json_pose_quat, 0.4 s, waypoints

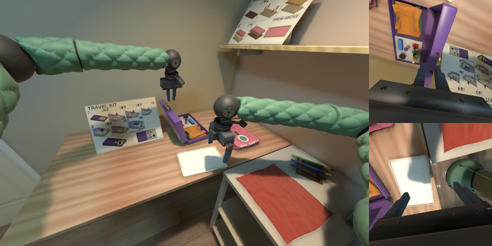R 520 -220 152, 0 0 -100, -98 -20 0, 110. L 833 -41 281, 20 6 -98, -29 96 0, 22. Base. Camera 151 -17 548, 83 -12 -54, -15 -99 0
{"right": {"position": [0.520, -0.220, 0.152], "rotation": [0.001, -0.775, 0.632, 0.001], "gripper": 0.110}, "left": {"position": [0.833, -0.041, 0.281], "rotation": [0.106, -0.144, 0.984, 0.014], "gripper": 0.022}, "base": [0.000, 0.000, 0.000]}

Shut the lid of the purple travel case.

{"right": {"rotation": [-0.003, -0.774, 0.634, 0.003]}, "left": {"position": [0.851, -0.009, 0.271], "rotation": [0.129, -0.142, 0.981, 0.019]}}
